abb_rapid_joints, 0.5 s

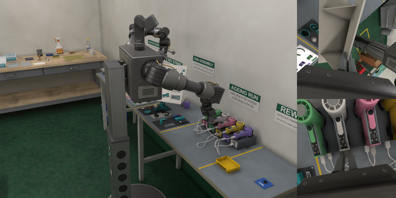R joints 68 6 -94 76 -68 -35 145, 560 -25 893, 31 5 -95, 16 -99 0, 12. L joints 142 69 -137 116 -84 46 -88, 329 416 1198, -31 -39 -87, -55 -67 50, 3. Torso joints 871. Base. Camera -379 -1553 1782, 27 88 -38, 95 -30 -1
T_ROB_R: MoveAbsJ [68.2,5.7,-93.6,76.2,-67.6,-35.2,144.7], vmax, fine, tool0;
T_ROB_R: g_MoveTo 11.7;
T_ROB_L: MoveAbsJ [141.7,69.1,-137.2,116.2,-83.6,45.7,-87.6], vmax, fine, tool0;
T_ROB_L: g_MoveTo 2.7;
Set_torso [871.2];
Set_base [0.0,0.0,0.0];

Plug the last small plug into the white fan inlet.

T_ROB_R: MoveAbsJ [67.9,6.2,-93.7,77.6,-67.3,-37.1,145.6], vmax, fine, tool0;
T_ROB_R: g_MoveTo 0.0;
T_ROB_L: MoveAbsJ [141.6,69.0,-137.3,115.8,-83.5,46.0,-87.9], vmax, fine, tool0;
T_ROB_L: g_MoveTo 0.4;
Set_base [0.3,0.0,0.0];
